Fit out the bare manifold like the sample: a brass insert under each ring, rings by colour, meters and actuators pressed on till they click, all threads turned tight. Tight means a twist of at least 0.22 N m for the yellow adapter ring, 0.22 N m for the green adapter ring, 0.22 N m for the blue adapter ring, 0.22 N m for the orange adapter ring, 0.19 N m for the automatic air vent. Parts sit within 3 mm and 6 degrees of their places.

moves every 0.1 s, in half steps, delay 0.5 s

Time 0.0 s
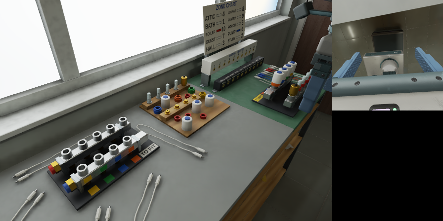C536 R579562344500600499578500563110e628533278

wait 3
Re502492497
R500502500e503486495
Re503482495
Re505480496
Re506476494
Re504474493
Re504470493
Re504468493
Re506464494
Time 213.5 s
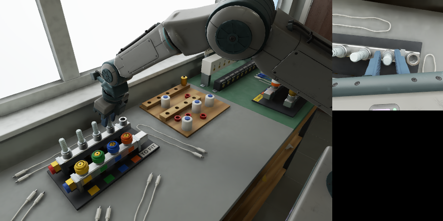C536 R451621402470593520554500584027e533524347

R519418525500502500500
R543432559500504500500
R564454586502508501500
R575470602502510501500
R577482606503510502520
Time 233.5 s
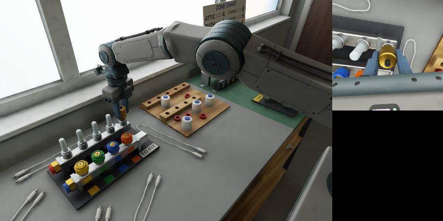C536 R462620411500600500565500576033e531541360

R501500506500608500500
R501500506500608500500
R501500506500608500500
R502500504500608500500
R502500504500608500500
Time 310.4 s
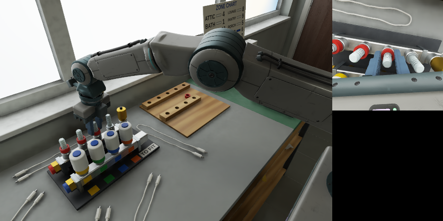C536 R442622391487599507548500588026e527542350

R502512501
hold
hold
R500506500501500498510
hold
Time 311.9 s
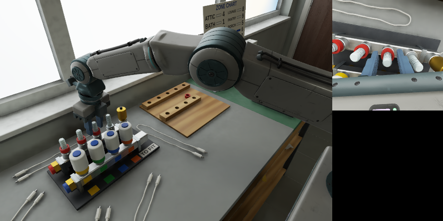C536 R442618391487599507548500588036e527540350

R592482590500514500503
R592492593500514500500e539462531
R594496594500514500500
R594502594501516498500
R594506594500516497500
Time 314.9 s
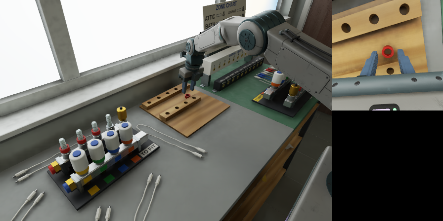C536 R529639479492599513584500554039e565544397

R500498500500500500485
R500500500
hold
hold
R500496500498500499497
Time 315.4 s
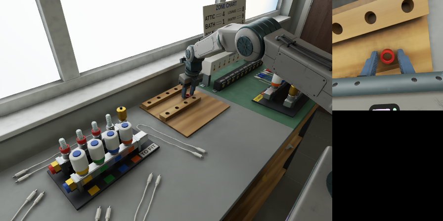C536 R530643479492599513584500554039e564547398

R500480497
R495458493500498500500
R482428481502492501500
R468408467500486500500e486432463
R450404450500480500500
R436412436500476500500
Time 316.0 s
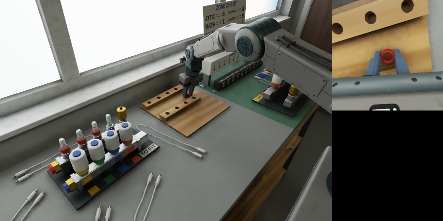C536 R529641479492599512584500554026e564546398

R426422426498474499500
R421434420498472499500
R416444416500470500500
R416452416500470500500
R414458412500468500500
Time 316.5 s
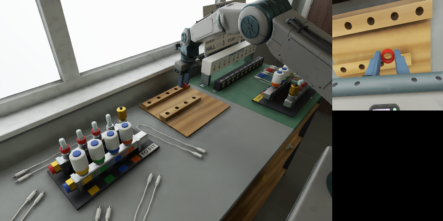C536 R519619469490599512576500565026e561529388

R413464411500468500500
R413470411500468500500
R410476411500468500500
R410482411500468500500
R409488408498470499500
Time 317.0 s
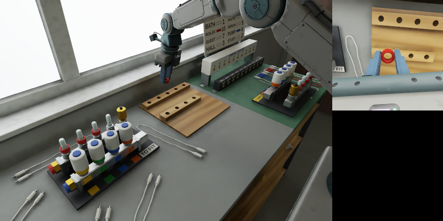C536 R497604447487599508555500584026e555518375

R409494408500472500500
R408504410500474500500
R414518415500478500500
R424530425499480502500
R448538449499486502500
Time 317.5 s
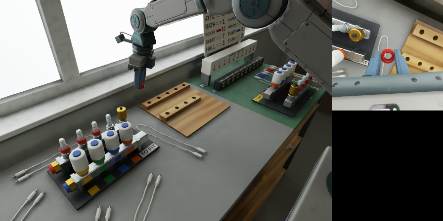C536 R473598423486599504528500596026e547518365

R474538475500492500500
R490524490
hold
hold
hold
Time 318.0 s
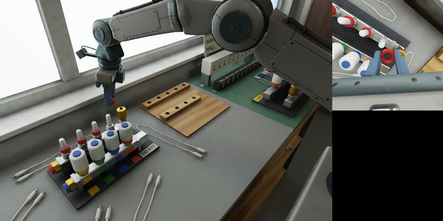C536 R452604402485599501509500600026e536528358

hold
hold
R502516501
R502534501
R500546500
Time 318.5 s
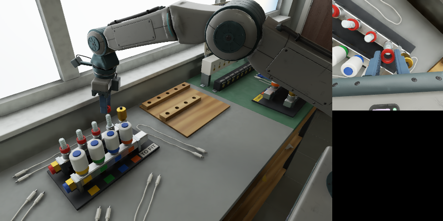C536 R451607401486599501508500600026e535530358

R500546500
R500542500
R500540500
R500534500
R500528500
R500516500
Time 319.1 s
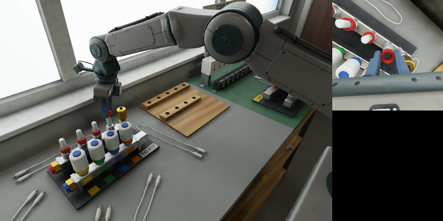C536 R451614401486599501508500600026e534533359

hold
R500504500
hold
R500504500500500500510
hold
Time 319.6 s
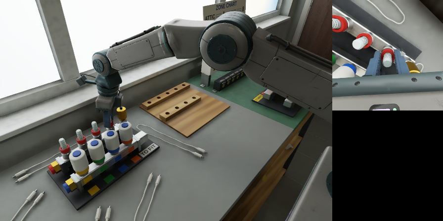C536 R451623401486599501508500600027e533536359

hold
hold
R500494500
R500480500
R502458501
R502428501e509468489
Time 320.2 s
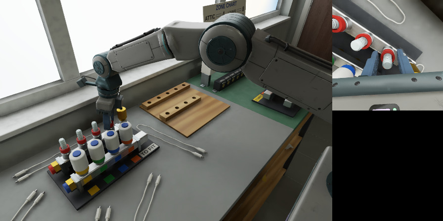C536 R451624401486599501508500600036e533537359

R503404500e511460486
R504388495
R515390494
R534410483
R555434472500498500540
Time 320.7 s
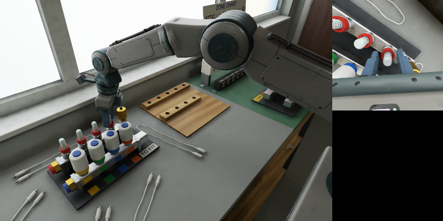C536 R451618401485599501508500600036e534532358

R575462460500498500540
R583482456500500500535
R571496462
R548500474
R526502487
